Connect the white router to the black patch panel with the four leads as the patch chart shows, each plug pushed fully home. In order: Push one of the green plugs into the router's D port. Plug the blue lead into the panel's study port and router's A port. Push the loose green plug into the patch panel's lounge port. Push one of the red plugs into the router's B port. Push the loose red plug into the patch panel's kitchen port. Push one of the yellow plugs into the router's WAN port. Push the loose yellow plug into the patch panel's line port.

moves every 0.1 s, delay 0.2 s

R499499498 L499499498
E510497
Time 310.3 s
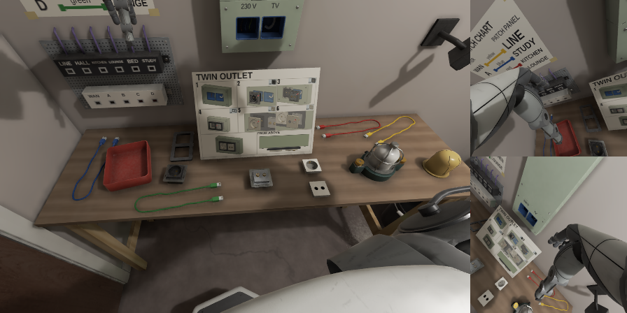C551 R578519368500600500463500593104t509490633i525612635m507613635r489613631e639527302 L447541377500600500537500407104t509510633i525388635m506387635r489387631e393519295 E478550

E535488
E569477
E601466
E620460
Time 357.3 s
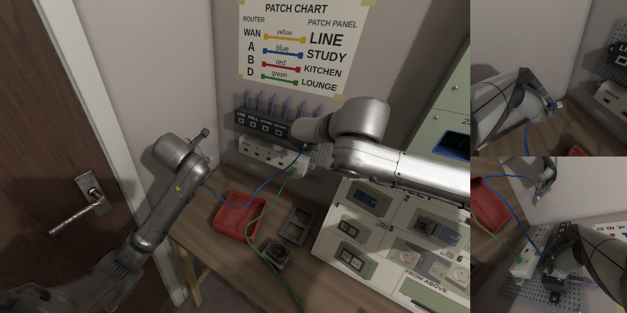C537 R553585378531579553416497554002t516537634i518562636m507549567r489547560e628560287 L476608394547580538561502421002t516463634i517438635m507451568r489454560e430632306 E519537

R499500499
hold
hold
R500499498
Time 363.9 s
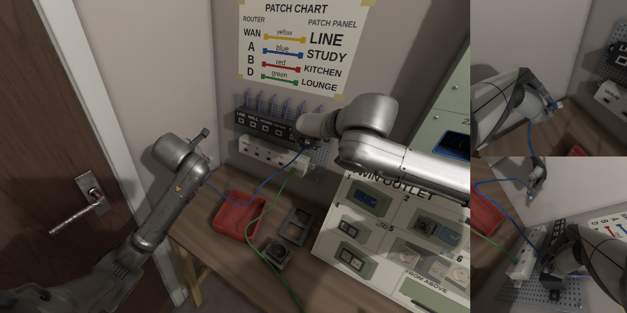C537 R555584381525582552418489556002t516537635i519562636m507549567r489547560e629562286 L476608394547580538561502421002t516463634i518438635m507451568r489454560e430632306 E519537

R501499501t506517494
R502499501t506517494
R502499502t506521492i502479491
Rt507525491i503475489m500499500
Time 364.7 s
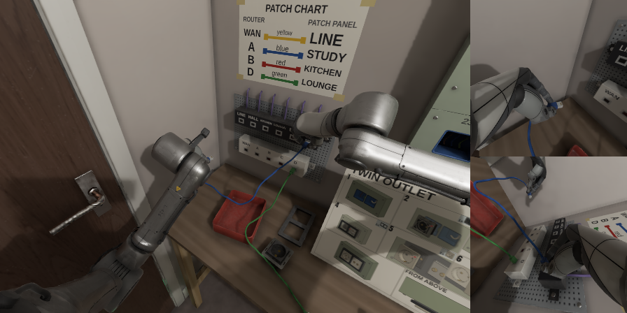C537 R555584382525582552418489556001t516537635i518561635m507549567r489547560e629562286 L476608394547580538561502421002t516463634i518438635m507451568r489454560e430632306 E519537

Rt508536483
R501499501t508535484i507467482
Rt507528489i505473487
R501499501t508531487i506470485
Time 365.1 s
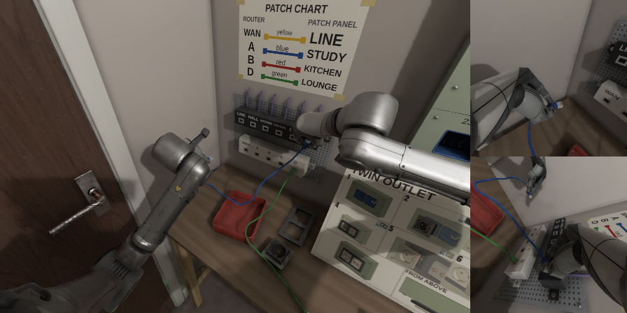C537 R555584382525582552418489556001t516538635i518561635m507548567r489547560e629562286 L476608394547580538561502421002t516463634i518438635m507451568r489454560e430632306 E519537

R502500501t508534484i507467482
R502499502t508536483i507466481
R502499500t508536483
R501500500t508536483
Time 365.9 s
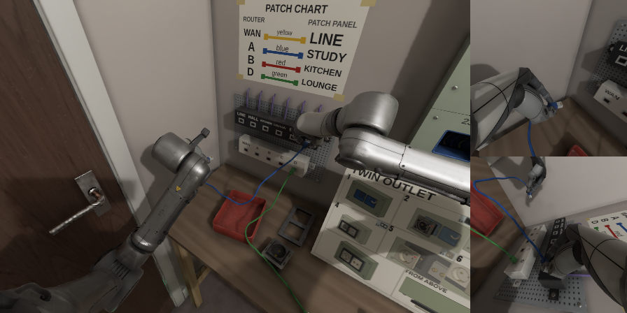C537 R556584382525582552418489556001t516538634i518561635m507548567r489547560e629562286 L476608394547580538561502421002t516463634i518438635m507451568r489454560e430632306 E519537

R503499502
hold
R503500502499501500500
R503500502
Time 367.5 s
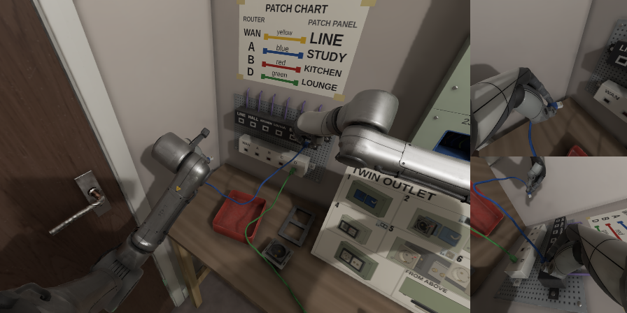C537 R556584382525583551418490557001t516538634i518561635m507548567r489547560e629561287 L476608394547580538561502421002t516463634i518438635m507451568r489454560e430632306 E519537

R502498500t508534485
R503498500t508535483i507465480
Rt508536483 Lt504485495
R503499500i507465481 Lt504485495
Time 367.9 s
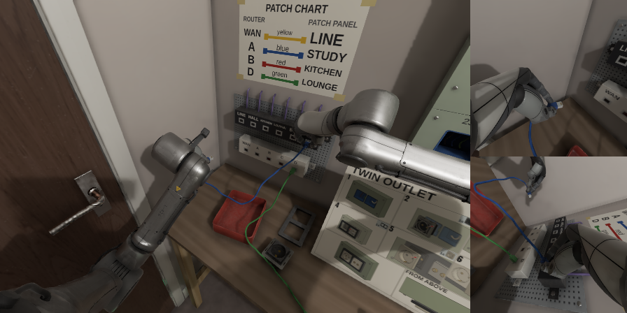C537 R556584382525583551418490556001t516538635i517561635m507548567r489547560e629561286 L476608394547580538561502421002t516463634i518438635m507451568r489454560e430632306 E519537

R502500499 Lt504485495
R501500499 Lt504485495
Lt504485495
R500501499 Lt504485495
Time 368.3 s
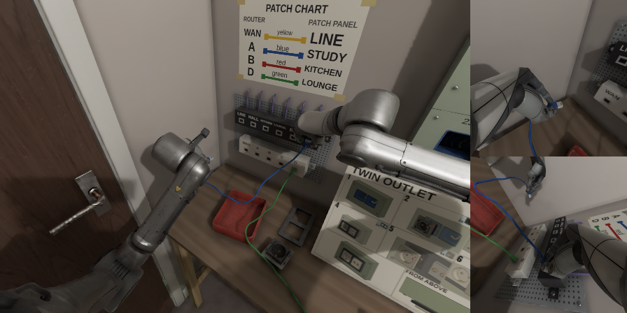C537 R557584382525583551418490556001t516538634i518561635m507548567r489547560e630561286 L476608394547580538561502421002t516463634i518438635m507451568r489454560e430632306 E519537

Lt504485495
R500500500 Lt504485495
Rt507532486i506468483 Lt505485495
R501500501t508535483i507465480 Lt505485495
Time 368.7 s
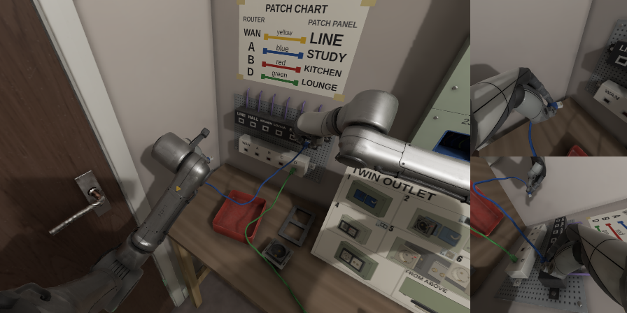C537 R556584382525583551418490557001t516538634i518561635m507548567r489547560e629561287 L476608394547580538561502421002t516463634i518438635m507451568r489454560e430632306 E519537

Rt508535483 Lt505485495
R501499501t508535483 Lt505485495
Lt505485495
R500499501 Lt505485495
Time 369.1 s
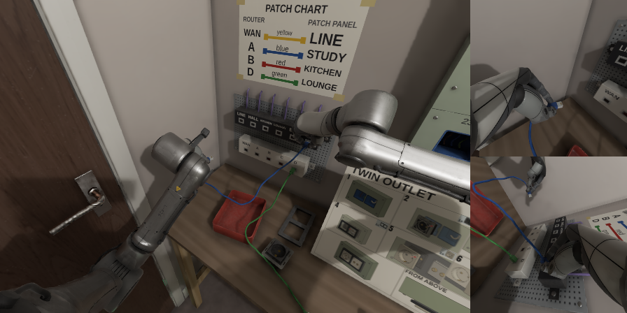C537 R556584383525583551418490557001t516538634i517561635m507548567r489547560e629561287 L476608394547580538561502421002t516463634i518438635m507451568r489454560e430632306 E519537

R499499500 Lt505485495
Lt505485495
R499497499 Lt505485495
Lt505485495
R499497500 Lt505485495
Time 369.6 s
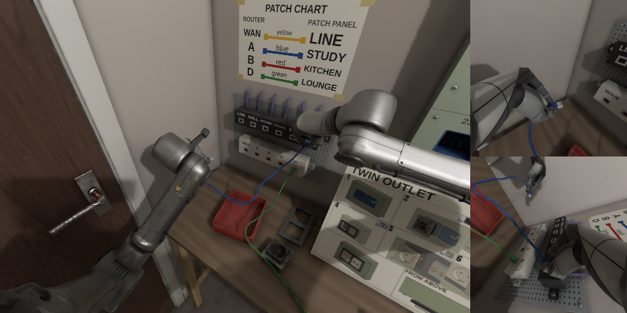C537 R556584383525583550418490557001t516538634i517561635m507548567r489547560e629561287 L476608394547580538561502421002t516463634i518438635m507451568r489454560e430632306 E519537

R500497500 Lt505485495
R500497501 Lt505485495
Lt505485495
R501498501 Lt505485495
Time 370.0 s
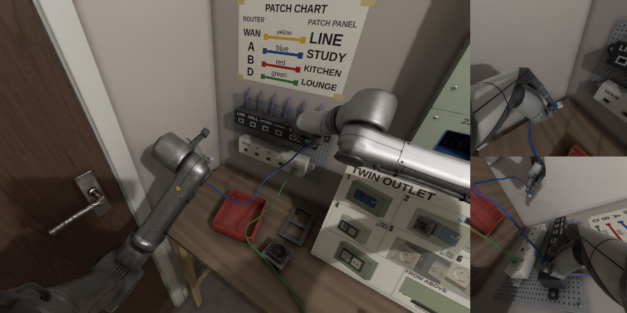C537 R556584383525583550418490557001t516538634i517561635m507548567r489547560e629561287 L476608394547580538561502421002t516463634i518438635m507451568r489454560e430632306 E519537

R502498501 Lt505485495
Lt505485495
R502498502 Lt505485495
R502499501500500500500 Lt505485495
Lt505485495
R502499501499501499500 Lt505485495
Lt505485495
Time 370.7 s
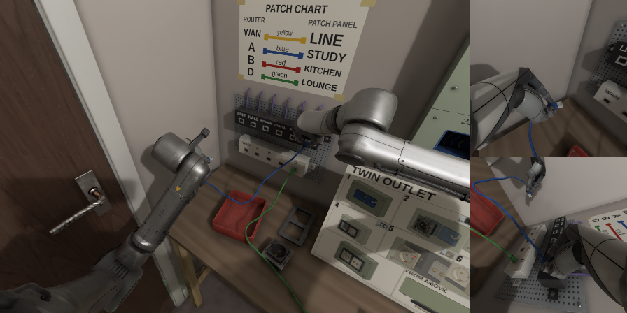C537 R556584383525583550418490557001t516538634i518561635m507548567r489547560e629561287 L476608394547580538561502421002t516463634i518438635m507451568r489454560e430632306 E519537

R501498501 Lt505485495
R502497499 Lt505485495
Lt505485495
R502498498 Lt505485495
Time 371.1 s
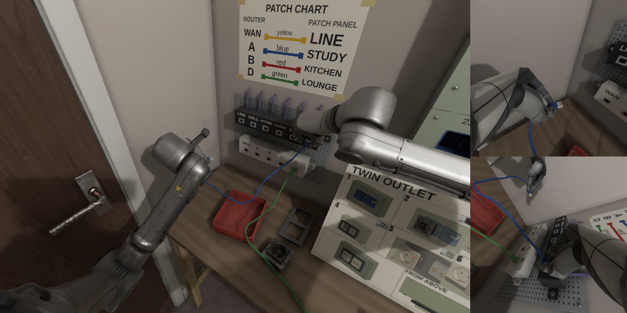C537 R556584383526583549419492557001t516538634i518561635m507548567r489547560e629560288 L476608394547580538561502421002t516463634i518438635m507451568r489454560e430632306 E519537

R502497497 Lt505485495
R502498498 Lt505485495
R502498499 Lt505485495
R502499500 Lt505485495
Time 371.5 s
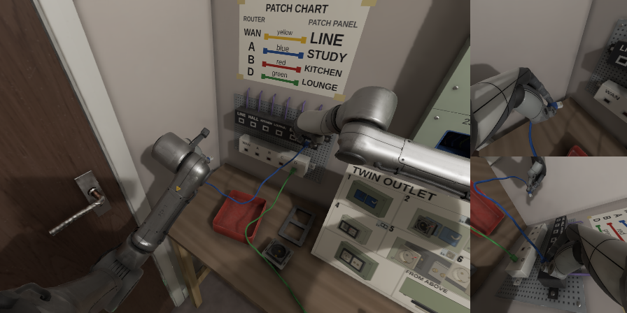C537 R556583382526583549419492557001t516538634i518561635m507548567r489547560e629560287 L476608394547580538561502421002t516463634i518438635m507451568r489454560e430632306 E519537

Lt505485495
R503499500 Lt505485495
R503498500 Lt505485495
R504499498 Lt505485495
R504500497 Lt505485495
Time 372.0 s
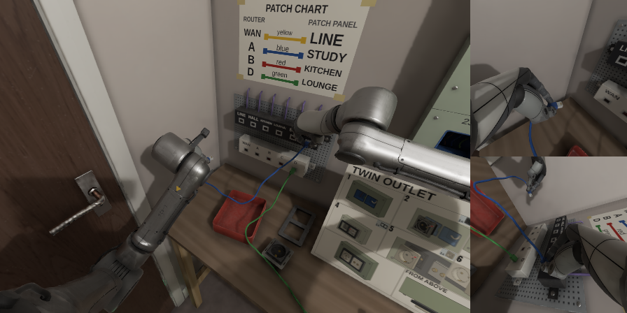C537 R556584383526583549418492557001t516538634i518561635m507548567r489547560e629560287 L476608394547580538561502421002t516463634i518438635m507451568r489454560e430632306 E519537

Lt505485495
R502500497 Lt505485495
R502499498 Lt505485495
R503499499 Lt505485495
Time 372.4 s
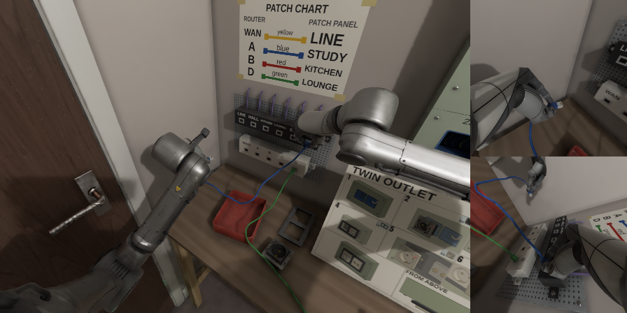C537 R557584382526583549418491557001t516538634i518561635m507548567r489547560e629560287 L476608394547580538561502421002t516463634i518438635m507451568r489454560e430632306 E519537

R503499500 Lt505485495
R503499501 Lt505485495
Lt505485495
R504500501 Lt505485495
R503501500 Lt506485495
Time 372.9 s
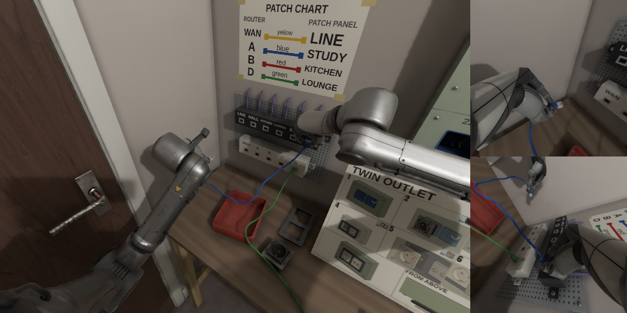C537 R557584383526583549418492557001t516538634i518561635m507548567r489547560e629560287 L476608394547580538561502421002t516463634i518438635m507451568r489454560e430632306 E519537

R502502499 Lt506485495
Lt506485495
R501502499 Lt506485495
Lt506485495
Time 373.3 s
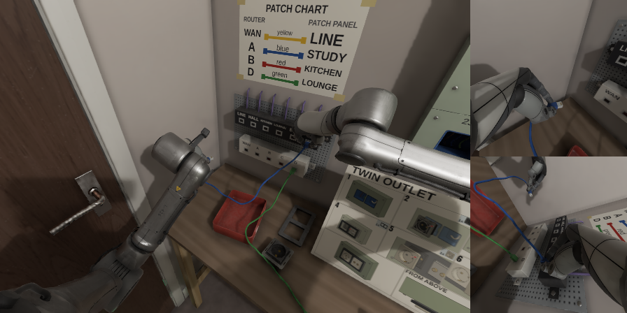C537 R557584383526583549418491557001t516538634i518561635m507548567r489547560e629561287 L476608394547580538561502421002t516463634i518438635m507451568r489454560e430632306 E519537

R500501499 Lt506485495
R499501499 Lt506485495
R500500499 Lt506485495
R501500500 Lt506485495
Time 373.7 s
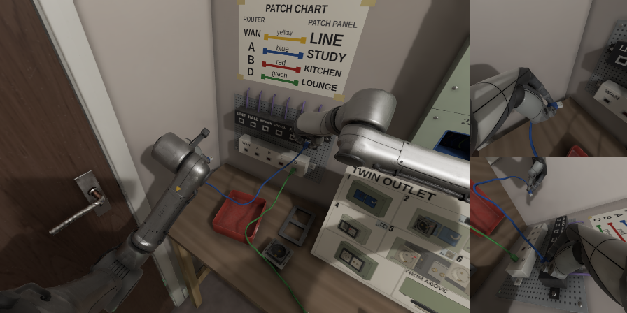C537 R556584383526583549419491557001t516538634i517561635m507548567r489547560e629561287 L476608394547580538561502421002t516463634i518438635m507451568r489454560e430632306 E519537

R502500501 Lt506485495
R502499501 Lt506485495
R502499502 Lt506485495
R502500502 Lt506485495
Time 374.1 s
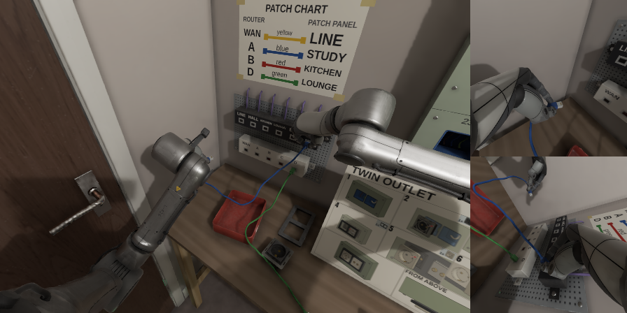C537 R556584383526583549419492557001t516538634i517561635m507548567r489547560e628561288 L476608394547580538561502421002t516463634i518438635m507451568r489454560e430632306 E519537

R500500501 Lt506485495
Lt506485495
R501499501 Lt506485495
R502499501 Lt506485495
Lt506485495
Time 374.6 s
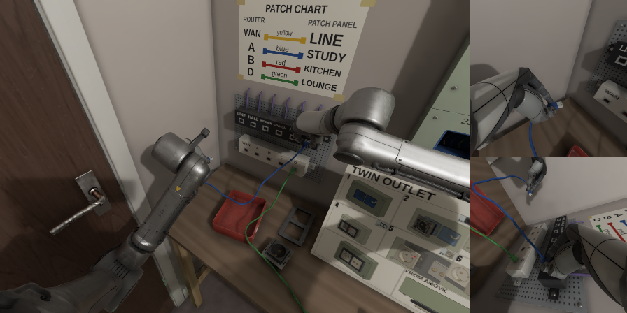C537 R556584383526583549419492558001t516538634i517561635m507548567r489547560e628561288 L476608394547580538561502421002t516463634i518438635m507451568r489454560e430632306 E519537

Lt506485495
Lt506485495
R500499501 Lt506485495
Lt506485495
R501499501 Lt506485495
R502499501 Lt506485495
Lt506485495
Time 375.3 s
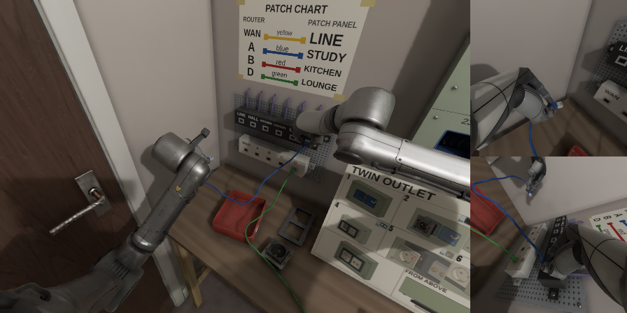C537 R556584383526583549419492558001t516538634i517561635m507548567r489547560e628560288 L476608394547580538561502421002t516463634i518438635m507451568r489454560e430632306 E519537

Lt506485495
R501498500 Lt506485495
R500498500 Lt506485495
Lt506485495
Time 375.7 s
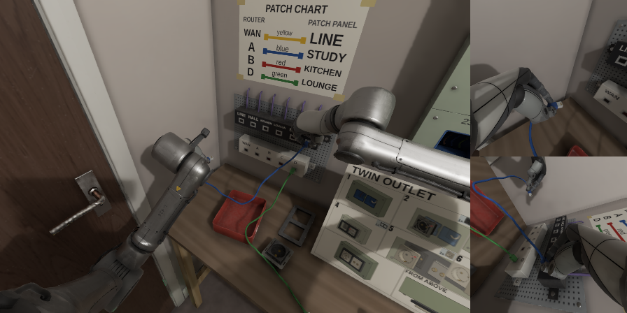C537 R556584383526583549419492558001t516538634i517561635m507548567r489547560e628560288 L476608394547580538561502421002t516463634i518438635m507451568r489454560e430632306 E519537

R501499500 Lt506485495
R502499500 Lt506485495
R502499501 Lt506485495
Lt506485495
R502497500 Lt506485495
R501498500 Lt506485495
R501499500 Lt506485495
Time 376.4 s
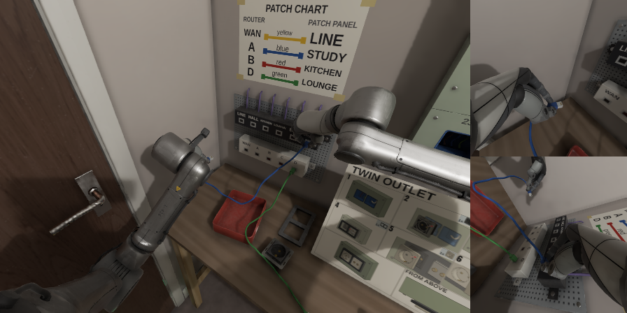C537 R556584383526583549419492557001t516538634i517561635m507548567r489547560e628560288 L476608394547580538561502421002t516463634i518438635m507451568r489454560e430632306 E519537

R502499500 Lt506485495
Lt506485495
R502499501t508535484i508465480 Lt506485495
R502498501 Lt506485495
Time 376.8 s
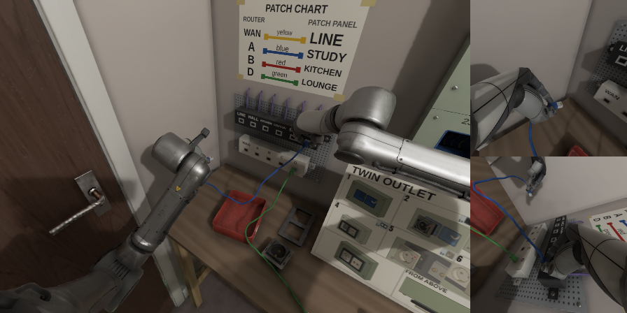C537 R556584383526583549419492557001t516538634i517561635m507548567r489547560e628560288 L476608394547580538561502421002t516463634i518438635m507451568r489454560e430632306 E519537

R503497499 Lt506485495
R503498499 Lt506485495
Lt506485495
R503499500 Lt506485495
Lt507485495
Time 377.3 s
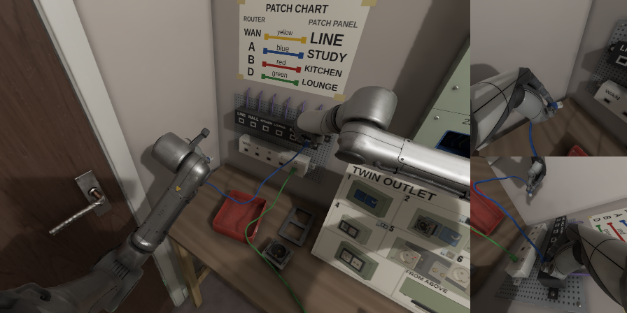C537 R556584383526583549418492557001t516538634i517561635m507548567r489547560e629560287 L476608394547580538561502421002t516463634i518438635m507451568r489454560e430632306 E519537

R503499501 Lt507485495
R503499500 Lt507485495
R504498499 Lt507485495
R503499499 Lt507485495
R503499500 Lt507485495
Lt507485495
R503499501 Lt507485495
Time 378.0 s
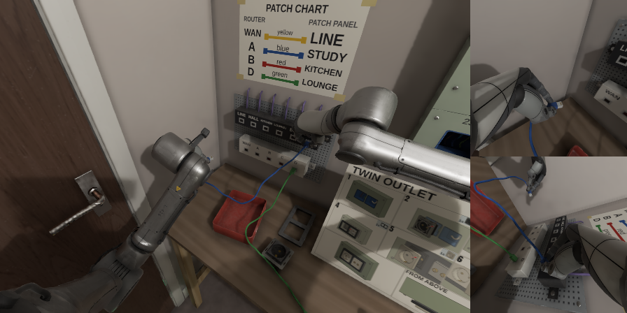C537 R557584383526583549418492557001t516538634i517561635m507548567r489547560e629560287 L476608394547580538561502421002t516463634i518438635m507451568r489454560e430632306 E519537

R504499501 Lt507485495
R504499499 Lt507485495
Lt507485495
R503499500 Lt507485495
Lt507485495
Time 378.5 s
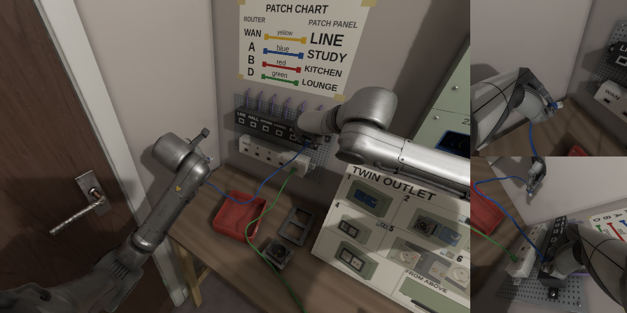C537 R557584383526583549418492557001t516538634i517561635m507548567r489547560e629560287 L476608394547580538561502421002t516463634i518438635m507451568r489454560e430632306 E519537

R503499501 Lt507485495i501514495
Lt507485495
R504499500 Lt507485495
R504500498 Lt507485495
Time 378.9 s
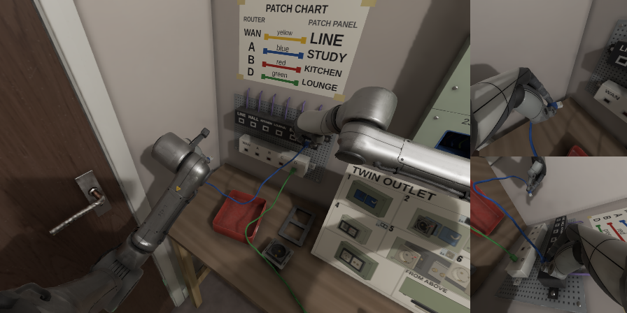C537 R557584383526583549418492557001t516538634i517561635m507548567r489547560e629560287 L476608394547580538561502421002t516463634i517438635m507451568r489454560e430632306 E519537

R505499498 Lt507485495
R505499497 Lt507485495
R504500497 Lt506485495
R502501498t507534485 Lt506485495
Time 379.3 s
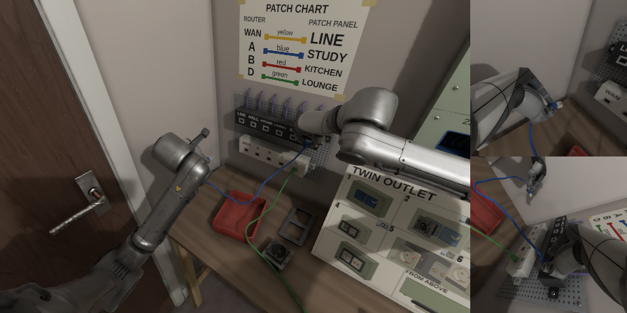C537 R557584382526583549418492557001t516538634i517561635m507548567r489547560e629560287 L476608394547580538561501421002t516463634i517438635m507451568r489454560e430632306 E519537

R502501500 Lt506485495
R503500500 Lt506485495
R503500501 Lt506486495
R504500501 Lt506486495
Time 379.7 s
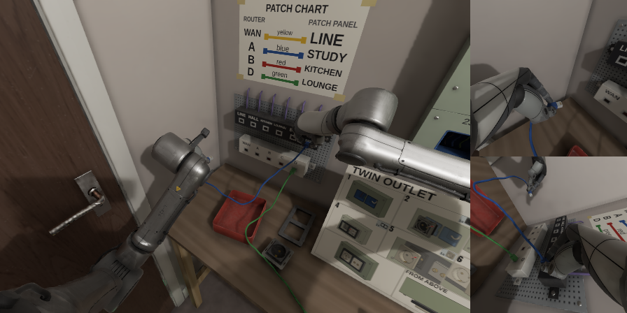C537 R557584383526583549418491557001t516538634i517561635m507548567r489547560e629561287 L476608394547580538561502421002t516463634i517438635m507451568r489454560e430632306 E519537

R504500500 Lt506486495
R504502498 Lt506486495
Lt506486496
R504502498 Lt506486496
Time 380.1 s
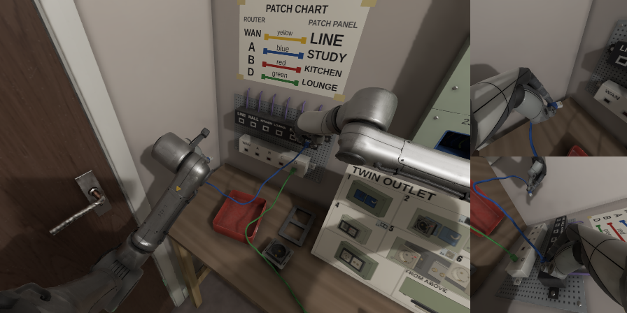C537 R557584383526583549418491557001t516538634i517561635m507548567r489547560e629561287 L476608394547580538561502421002t516462633i517438635m507451568r489454560e430632306 E519537

R503502498 Lt506486496
R502501499 Lt506486495
R502500500 Lt506486495
R503500501 Lt506486495
